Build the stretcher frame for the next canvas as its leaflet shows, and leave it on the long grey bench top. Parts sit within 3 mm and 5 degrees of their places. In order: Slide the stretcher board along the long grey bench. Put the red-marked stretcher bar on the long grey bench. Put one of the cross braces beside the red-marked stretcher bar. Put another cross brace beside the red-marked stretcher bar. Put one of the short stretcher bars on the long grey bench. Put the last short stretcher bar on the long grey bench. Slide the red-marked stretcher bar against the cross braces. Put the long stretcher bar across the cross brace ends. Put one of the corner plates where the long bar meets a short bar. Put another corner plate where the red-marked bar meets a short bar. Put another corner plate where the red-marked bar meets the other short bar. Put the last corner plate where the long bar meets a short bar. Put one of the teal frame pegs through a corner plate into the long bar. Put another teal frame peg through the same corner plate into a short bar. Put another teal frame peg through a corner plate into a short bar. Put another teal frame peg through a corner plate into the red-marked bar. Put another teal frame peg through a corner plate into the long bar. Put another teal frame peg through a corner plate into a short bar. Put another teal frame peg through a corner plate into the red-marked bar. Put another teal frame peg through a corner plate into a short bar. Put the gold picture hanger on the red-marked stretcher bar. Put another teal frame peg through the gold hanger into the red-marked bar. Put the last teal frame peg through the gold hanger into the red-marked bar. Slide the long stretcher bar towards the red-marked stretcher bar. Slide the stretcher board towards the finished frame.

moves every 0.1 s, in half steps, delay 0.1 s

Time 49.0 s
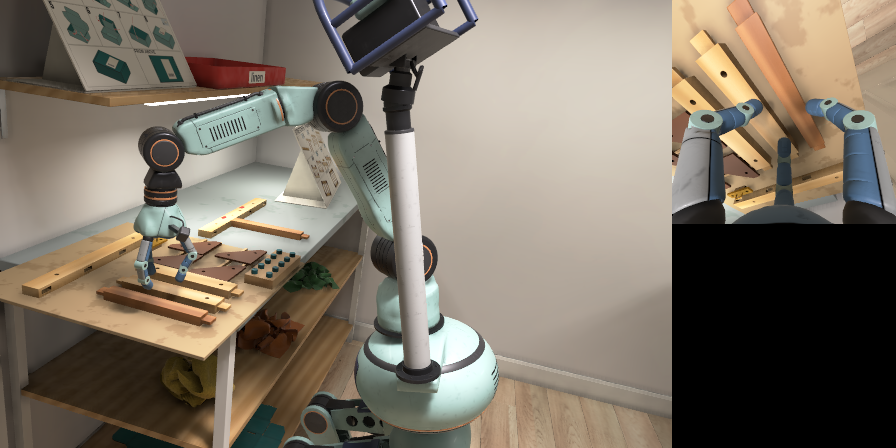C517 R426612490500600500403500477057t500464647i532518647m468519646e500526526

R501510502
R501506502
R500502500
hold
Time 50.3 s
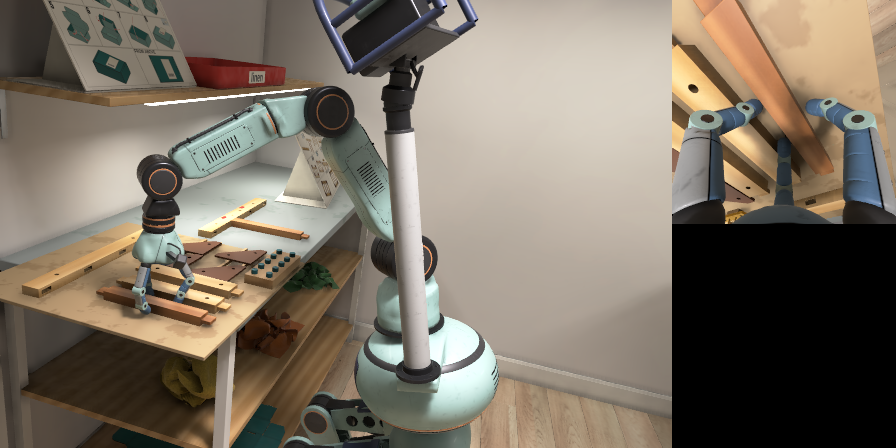C517 R425625490500600500402500479057t500464647i532518647m468519646e497529525

hold
Rm500499501
Rt500507500i495497500m504497501
R498502501500502500500t500513500i490494500m510493500
R500502500t500512500i489494500m511493500
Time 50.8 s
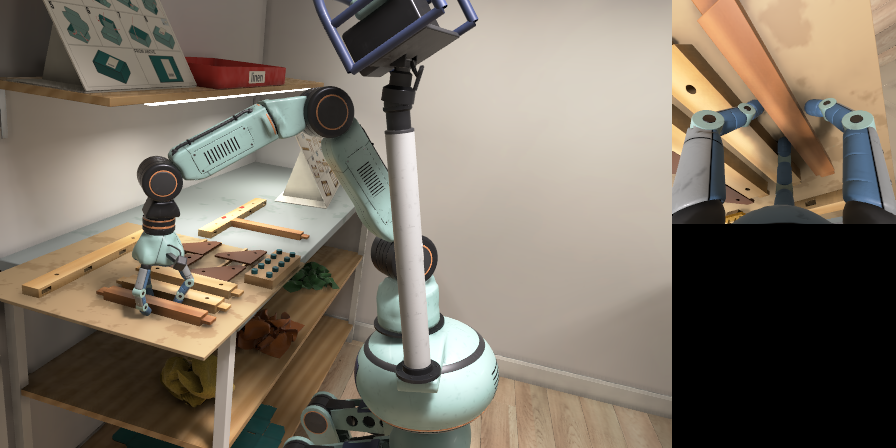C517 R425625490500600500402500479051t500468647i529517647m470518647e497529524

Rt500506500i499499500m507495500
Rt500504499i501500499m505497499
Rt500505498i494495498m504498498
R500498500t500505498i490493497m506497498
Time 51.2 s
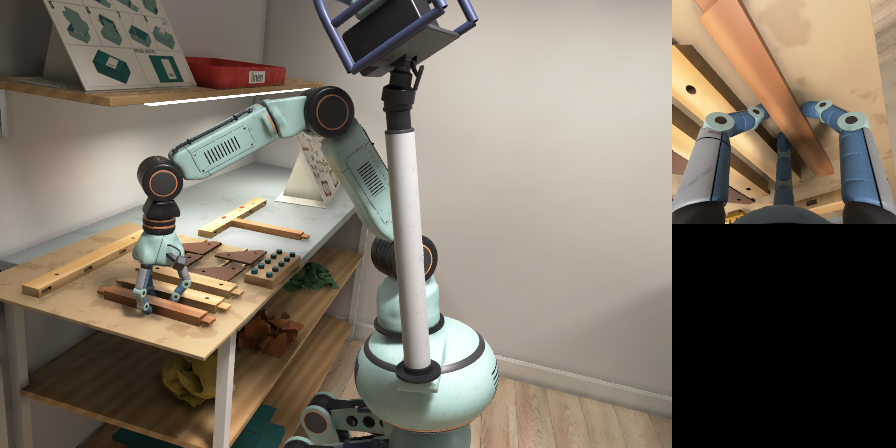C517 R425625490500600500402500479038t500476647i527516647m477513647e497529525

R500478500i491494497m504499498
R499458503
R506452515m504501499
R510456531m504502499
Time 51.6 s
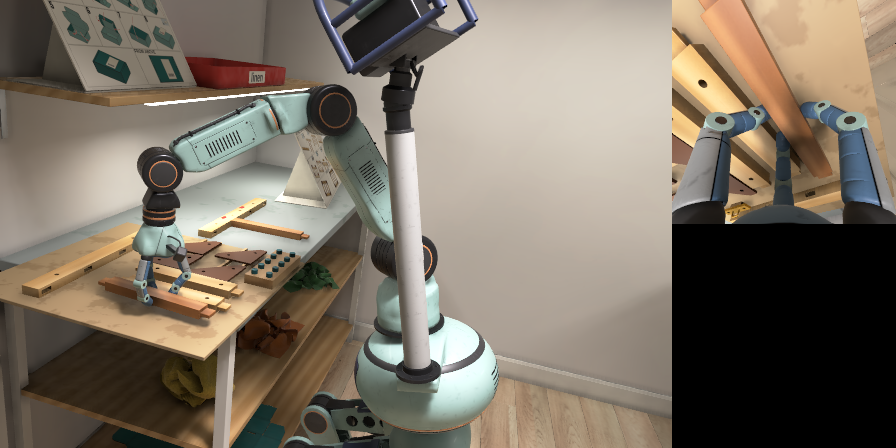C517 R425620490500600500402500479035t500477647i525515647m479511646e498528525

R519468558500498500500
R528480583
R531490597
R532496605
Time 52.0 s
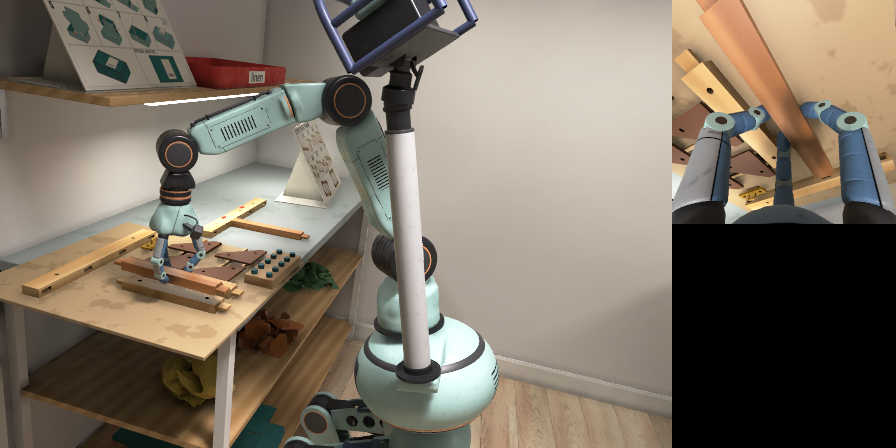C517 R430614505500600500402500478036t500477646i526515647m479512646e505523531

R535498606
R535498606
R535500606
R535500606502498499500
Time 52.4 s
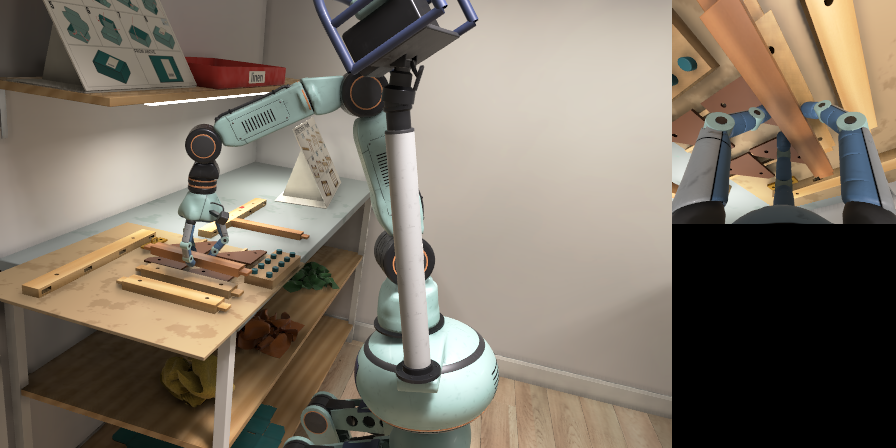C517 R438613528500600499402500478036t500477646i526515647m479512646e516518539

R536500608
R535500606
R535500606
R533498607
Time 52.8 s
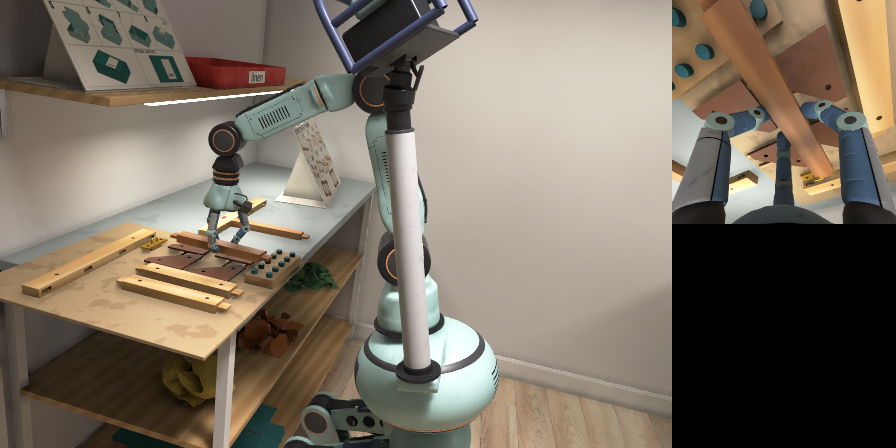C517 R446614551500600499403500477036t500477646i526515647m479512646e523515541

R532498605i492493497m504502500
R533500607
R533500607502498499500
R533500607
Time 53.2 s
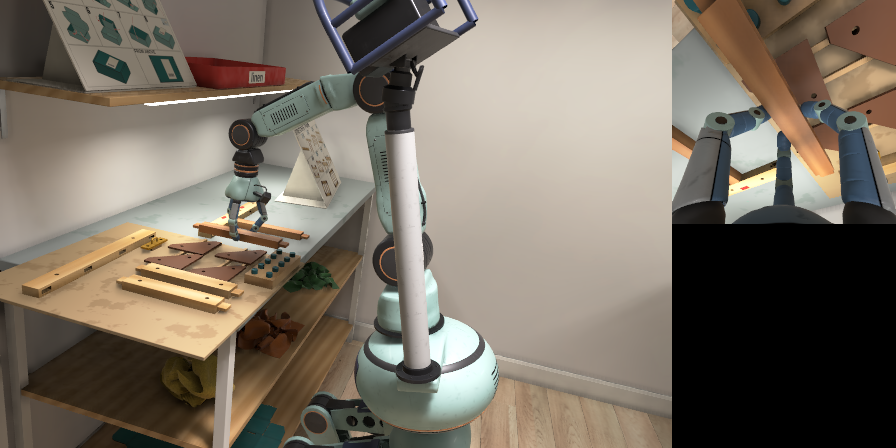C517 R453613574500600499403500477036t500477646i526515647m479512646e526515543

R534500608
R534502608
R533502607
R533500607i491495497m504498498
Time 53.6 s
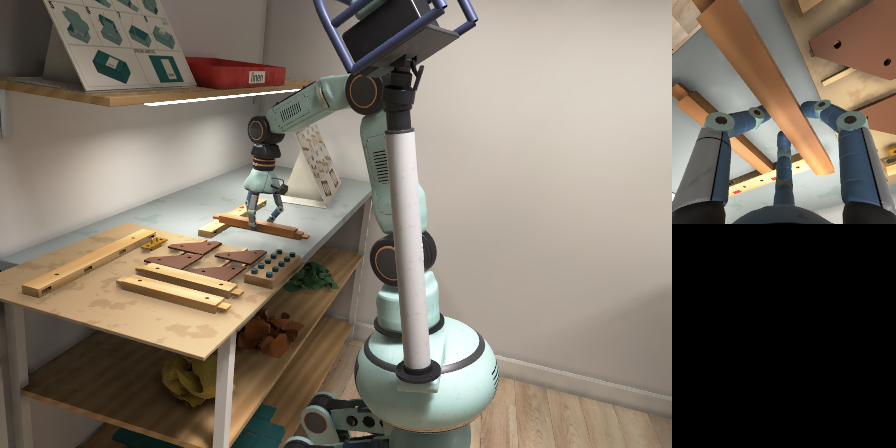C517 R461614597500600499403500476036t500477646i526515647m479512647e523516546

R533500607502498499500
R533500607
R535500606
R535502606
